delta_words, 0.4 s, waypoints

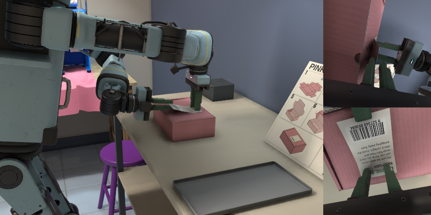R 119 406 1178, -5 100 -1, -30 0 96, 30. L 22 392 1153, 95 14 28, 14 -99 4, 10. Base. Camera 494, 0 33 94, 100 1 0

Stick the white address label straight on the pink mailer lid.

R down 8 tipaway 0 L left 13 up 2 near 3 tipaway 0 B500500500
